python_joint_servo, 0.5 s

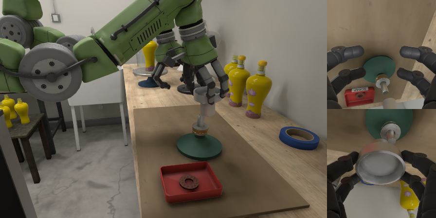R joints -16 -8 71 62 130 134 40, 562 -64 1099, 32 9 -94, -28 96 -1, 59, tips 18 -39 146, 18 36 146, -18 37 146, -18 -40 146. L joints -12 -20 79 62 126 138 -36, 516 115 1066, 23 -2 -97, 97 10 22, 47, tips 19 32 131, 18 -31 130, -18 -31 131, -18 32 131. Torso joints 813. Base. Camera 364 -567 1274, 15 91 -39, 99 -16 0
right.servo_j([-0.273, -0.136, 1.239, 1.087, 2.269, 2.341, 0.690])
right.gripper.move(0.059)
right.move_thumb(0.018, -0.039, 0.146)
right.move_index(0.018, 0.036, 0.146)
right.move_middle(-0.018, 0.037, 0.146)
right.move_ring(-0.018, -0.040, 0.146)
left.servo_j([-0.205, -0.351, 1.380, 1.084, 2.198, 2.409, -0.627])
left.gripper.move(0.047)
left.move_thumb(0.019, 0.032, 0.131)
left.move_index(0.018, -0.031, 0.130)
left.move_middle(-0.018, -0.031, 0.131)
left.move_ring(-0.018, 0.032, 0.131)
torso.move(0.813)
base.move(0.000, 0.000, 0.000)

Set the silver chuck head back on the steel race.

right.servo_j([-0.324, -0.136, 1.248, 1.058, 2.295, 2.301, 0.742])
right.gripper.move(0.045)
right.move_thumb(0.018, -0.022, 0.143)
right.move_index(0.022, 0.013, 0.141)
right.move_middle(-0.014, 0.012, 0.140)
right.move_ring(-0.014, -0.015, 0.141)
left.servo_j([-0.050, -0.514, 1.375, 1.316, 2.256, 2.369, -0.743])
left.move_ring(-0.018, 0.033, 0.131)
